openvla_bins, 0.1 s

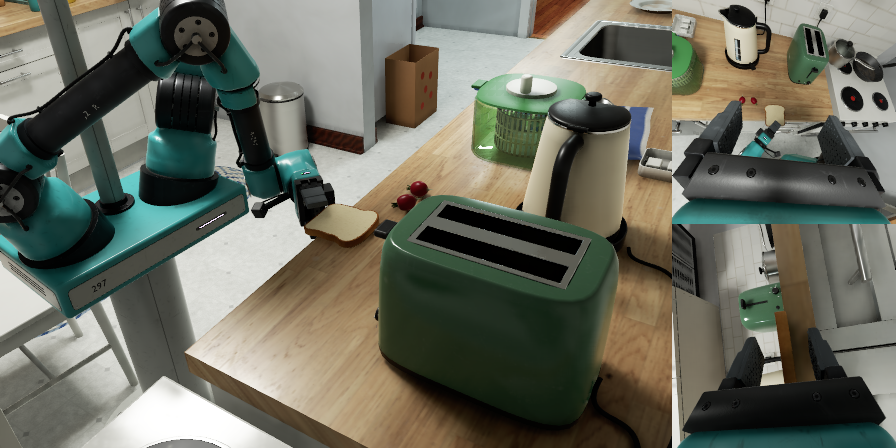R -34 -12 1107, 25 52 -82, 7 83 55, 56. L -85 -438 973, 60 76 -25, -68 32 -66, 94. Camera 596, -6 -84 -55

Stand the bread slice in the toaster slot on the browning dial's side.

128 128 128 128 128 128 42 128 128 128 128 128 128 255
